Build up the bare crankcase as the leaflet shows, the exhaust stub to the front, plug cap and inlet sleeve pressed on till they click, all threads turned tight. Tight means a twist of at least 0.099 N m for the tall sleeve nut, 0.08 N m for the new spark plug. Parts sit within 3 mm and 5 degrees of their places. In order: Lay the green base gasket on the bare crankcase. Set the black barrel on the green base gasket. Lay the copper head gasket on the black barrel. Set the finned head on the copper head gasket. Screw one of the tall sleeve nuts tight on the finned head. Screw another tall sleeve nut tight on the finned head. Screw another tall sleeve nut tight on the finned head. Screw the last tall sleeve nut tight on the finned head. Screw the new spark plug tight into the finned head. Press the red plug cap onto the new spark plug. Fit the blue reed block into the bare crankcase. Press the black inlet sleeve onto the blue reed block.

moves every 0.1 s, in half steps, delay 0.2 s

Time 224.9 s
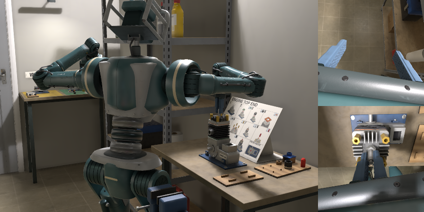C510 R576589699500600499551500414011e599546629 L408545763484574565597500523095e362544693

R501500502502618499500
R501500502502618499500e502496499
R501500502502608499510
R501500502502566499508
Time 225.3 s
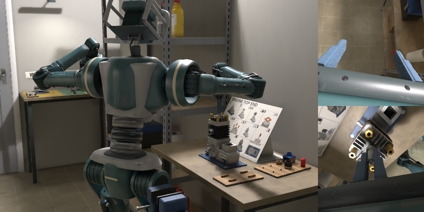C510 R576589699500600500468500405011e599547629 L408545763484574565597500523095e362544693

R500500500500514500500
R499500498500454500500
R500500500500408500500
R502500499499388498500
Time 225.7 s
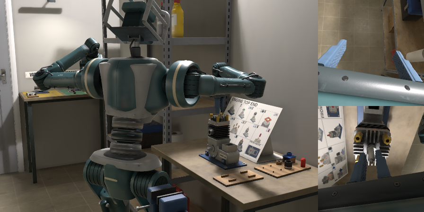C510 R576589699500600500427500431019e599546629 L408545763484574565597500523095e362545694

R500500500499384498500
R500500500500384500500
R500500500500384500500
R500500500499384498500
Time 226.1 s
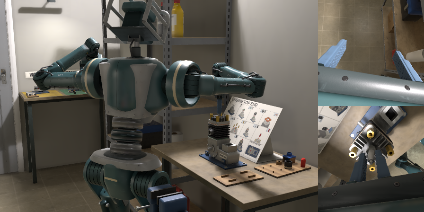C510 R576589699500600500493500400019e599546629 L408545763484574565597500523095e362545694

R500500500499382498500
R500500500497382499500
R500500500498384501500
R500500500500384500500
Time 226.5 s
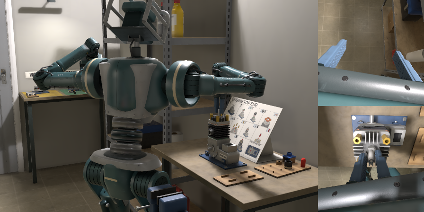C510 R576589699500600500579500438019e599545629 L408545763484574565597500523095e362545694

R502500499500384500500
R500500500500384500500
R500500500500384500500
R500500500499384498500
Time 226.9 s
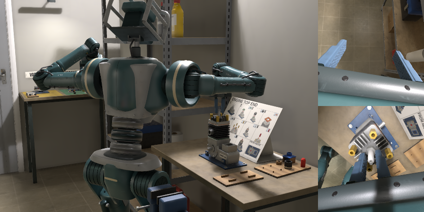C510 R576589699500600500600500508019e600545628 L408545763484574565597500523095e362545694

R500500500499384498500
R498500501500382500500
R500500500498384501500
R500500500497384499500
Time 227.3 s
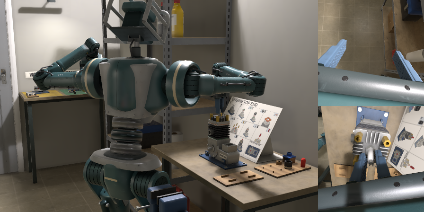C510 R576589699500600500550500587019e600544628 L408545763484574565597500523095e362545694

R500500500500384500500
R500500500500384500500
R500500500500384500500e500492500
R500500500499382498500 Le500500500
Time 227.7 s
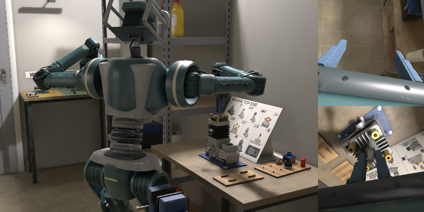C510 R576589699500600500467500594019e600544628 L408545763484574565597500523095e362545694

R500500500499384498500
R500502500497384499500
R500498500498390501489
R500500500500432500500
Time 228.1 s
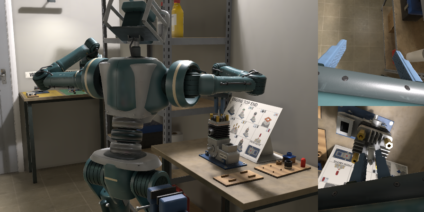C510 R576589699500600500407500537019e600543628 L408545763484574565597500523095e362545694

R500500500500476500500
hold
hold
R500500500500500500496
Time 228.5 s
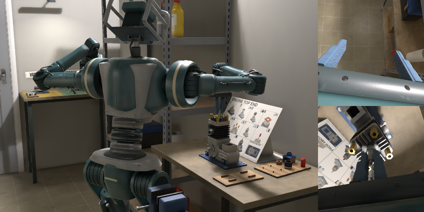C510 R576589699500600500400500496011e600543628 L408545763484574565597500523095e362545694

R500500500500500500504
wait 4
R500500500500548500500
R500500500502596499500e500496500
R500500500502614499500
R500500500502616499500
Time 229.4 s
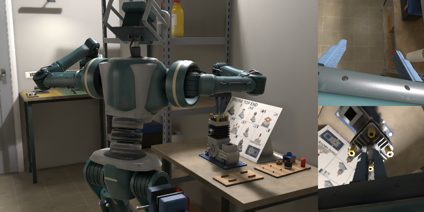C510 R576589699500600500402500519011e600543628 L408545763484574565597500523095e362545694

R500500500500618500500
R500500500501618502500
R500500500503618501500
R500500500502616499500
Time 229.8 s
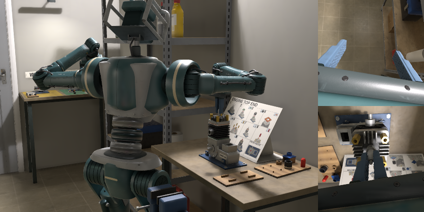C510 R576590699500600499451501587011e600543629 L408545763484574565597500523095e362544693

R500500500500616500500e500498500
R500500500502618499500
R500500500502618499500
R501500502503618501500
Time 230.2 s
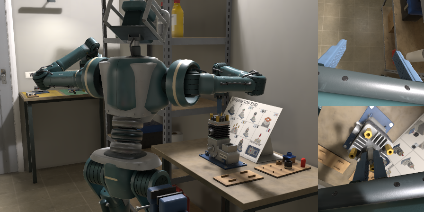C510 R576590699500600500533500594011e600544628 L408545763484574565597500523095e362544693

R501500502503616501500
R501500502502616499500
R501500502502616499500
R501500502503618501500e502496499
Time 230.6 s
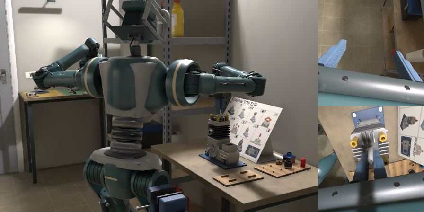C510 R576590699500600500593500536011e600545628 L408545763484574565597500523095e362544693

R501500502502618499500
R501500502502618499500
R501500502502616499500
R501500502502616499500
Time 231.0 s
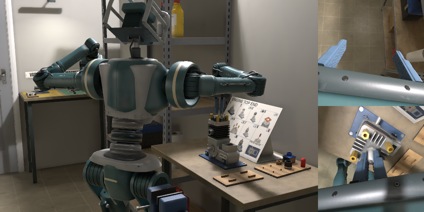C510 R576590699500600500582500443011e600545629 L408545763484574565597500523095e363545694

R501500502502618499500
R501500502502618499500
R501500502502618499500
R501500502502616499500
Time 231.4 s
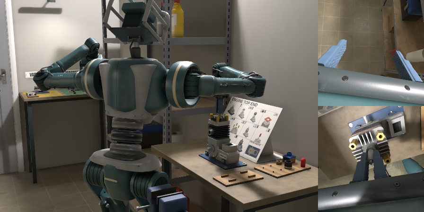C510 R576590699500600500521500402011e599546629 L408545763484574565597500523095e363545694

R501500502502616499500
R501500502503610501510
R501500502503568501508
R500500500500514500500
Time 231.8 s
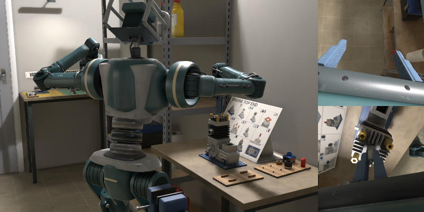C510 R576590699500600500440500420011e599547629 L408545763484574565597500523095e363545694

R499500498499454498500
R500500500500408500500
R500500500500386500500
R500502500499384498500
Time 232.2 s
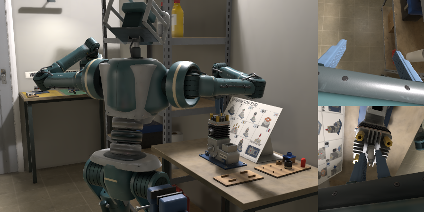C510 R576590699500600500443500418019e599547629 L408545763484574565597500523095e363545694

R500500500499384498500
R500500500498382501500
R500500500498384501500
R500500500500384500500
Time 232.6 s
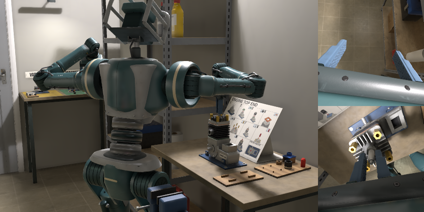C510 R576590699500600500536500407019e599546629 L408545763484574565597500523095e363545694

R500500500500384500500e501490497
R500500500500384500500
R500500500499384498500
R500502500499384498500
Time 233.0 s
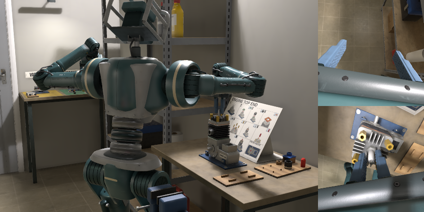C510 R576590699500600500594500466019e599545629 L408545763484574566597500523095e362544693

R500498500500382500500
R500500500500382500500
R500500500500384500500
R500500500500384500500
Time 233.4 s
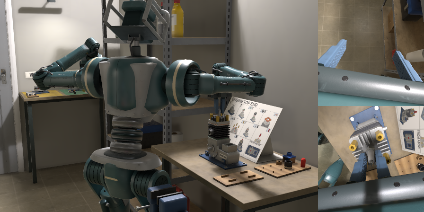C510 R576590699500600500592500540019e600544629 L408545763484574565597500523095e362544693

R500500500500384500500
R500500500499384498500
R500500500497384499500
R500500500497382499500
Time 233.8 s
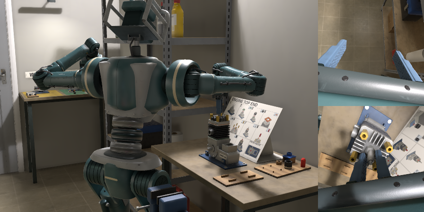C510 R576590699500600501531499595019e600544628 L408545763484574565597500523095e362544693

R500500500500382500500
R500500500500384500500
R500500500500384500500
R500500500497384499500
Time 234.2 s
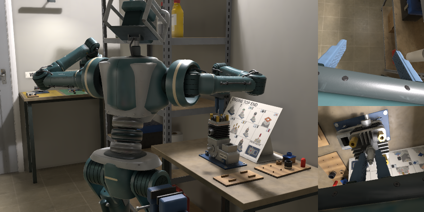C510 R576590699500600500447500585019e600544628 L408545763484574565597500523095e362544693

R500500500497384499500
R500500500500390500481
R500500500500430500500
hold
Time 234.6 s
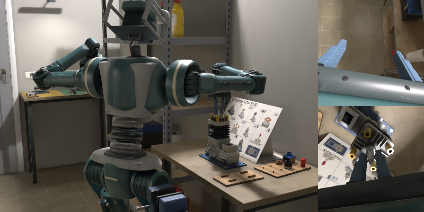C510 R576590699500600500400500507015e600543628 L408545763484574565597500523095e362544693

hold
R500500500500500500500
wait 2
R500500500500544500500
R500500500500590500500
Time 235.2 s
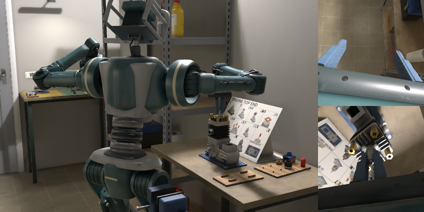C510 R576590699500600500400500496011e600543628 L408545763484574565597500523095e362544693

R500500500500608500500
R500500500500608500500
R500500500500608500500e500498500
R500500500503608501500
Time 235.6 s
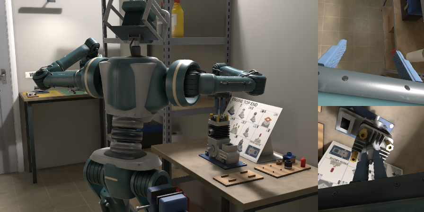C510 R576590699500600500416500554011e600544628 L408545763484574565597500523095e362544693

R500500500503608501500
R498500501500608500500
R498500501500608500500
R498500501503608501500
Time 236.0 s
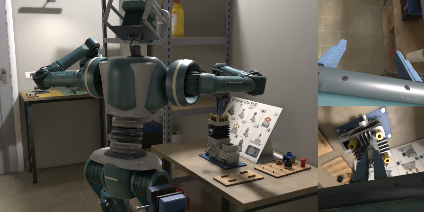C510 R576590699500600500481500598011e600544628 L408545763484574565597500523095e362544693

R498500501503610501500
R498500501503610501500e502494499
R499500503502608499500
R499500503502608499500
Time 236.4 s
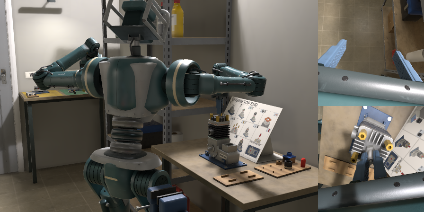C510 R576590699500600499557500582011e600545628 L408545763484574565597500523095e362544693

R499500503503608501500
R499500503503608501500
R499500503502610499500
R499500503502610499500
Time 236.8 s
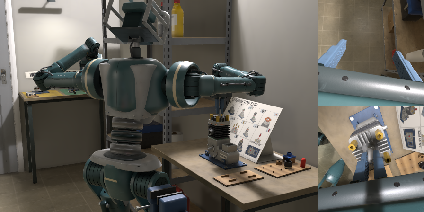C510 R576590699500600499600500507011e600544629 L408545763484574565597500523095e363545694

R501500502504608498500
R501500502504608498500
R501500502502608499500
R501500502502604499500
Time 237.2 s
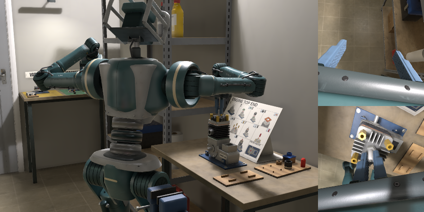C510 R576590699500600499581500441011e600545629 L408545763484574565597500523095e363545694

R501500502502580499500
R501500502502552499500
R501500502502540499500
R501500502500536500500
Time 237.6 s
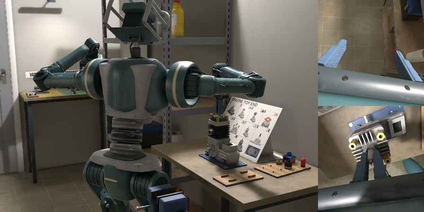C510 R576590699500600500524500403011e599546629 L408545763484574565597500523095e363545694

R500500500500494500500
hold
hold
hold
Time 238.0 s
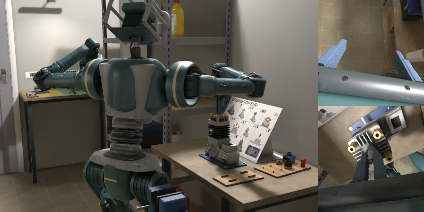C510 R576590699500600500519500402011e599546629 L408545763484574565597500523095e363545694

hold
R500500500500546500500
R500500500500588500500
R500500500500568500500
R500500500500528500500
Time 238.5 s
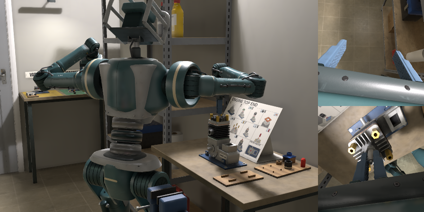C510 R576590699500600500498500400011e599546629 L408545763484574565597500523095e363545694

hold
hold
R500500500500500500515
hold
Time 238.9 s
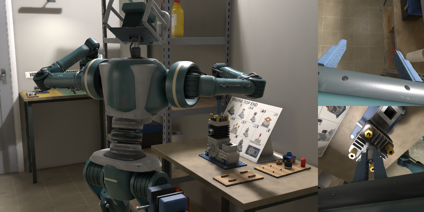C510 R576590699500600500477500403011e599547629 L408545763484574565597500523095e363545694

hold
hold
R500496500
R500478500
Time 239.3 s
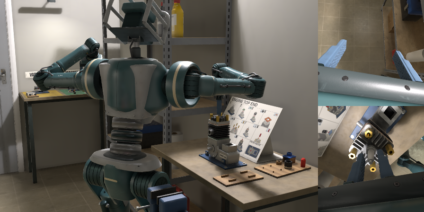C510 R576590699500600500477500403026e599547629 L408545763484574565597500523095e363545694

R505458496502498499500
R531458476504492494500
R560472455505486488512
R584492439507482483500
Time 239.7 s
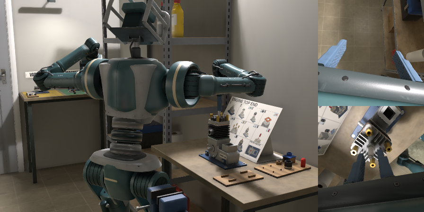C510 R577584698501600501478501402026e600545629 L408545763484574565597500523095e363545694

R593510432506480481500
R597524430506480481500
R597528434506480479500
R598534436505478478500
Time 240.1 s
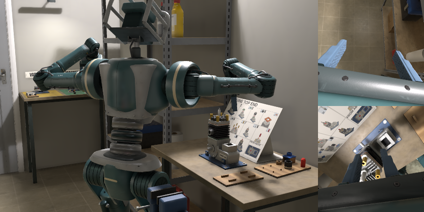C510 R595584685513599507492508401038e605543613 L408545763484574565597500523095e363545694

R599536438505478478500
R598542441505480478500
R597546443505480478500
R597550448503480479500
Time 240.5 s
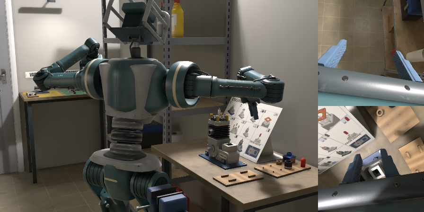C510 R617591672527595514509512401038e606545592 L408545763484574565597500523095e363545694

R596554455502480477500
R594562460502482477500
R592570466501482475500
R590576474501482475500e497510495
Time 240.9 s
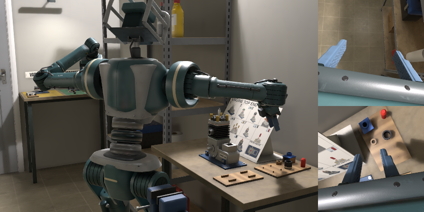C510 R638602662539590521526511404038e603546577 L408545763484574565597500523095e363545694

R584582485501482475500e501512506
R572584498499484476500
R559580507498486479500
R542564508499488485500
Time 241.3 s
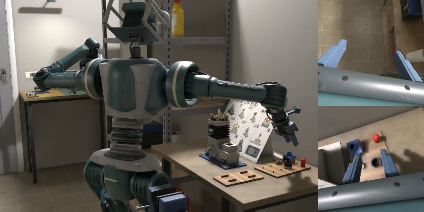C510 R657619656552581527540505409038e602548575 L408545763484574565597500523095e363545694

R526542507501492488500
R512520507
hold
R501500502
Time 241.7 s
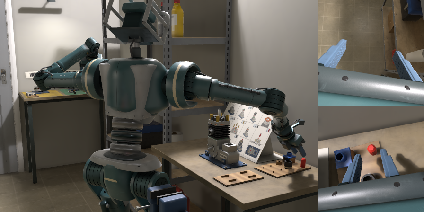C510 R665631658558575531548500412038e603554581 L408545763484574565597500523095e363545694

R500500500
R500502500
R508516503
R517532507500502500493
R523542511
R523542511
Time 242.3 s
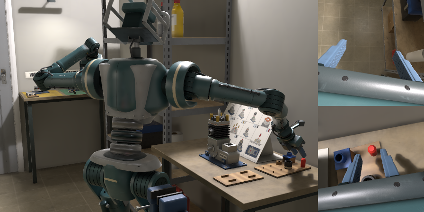C510 R666633658558575531547500412038e603555582 L408545763484574565597500523095e363545694

R520536508
R514528506
R508516503
hold
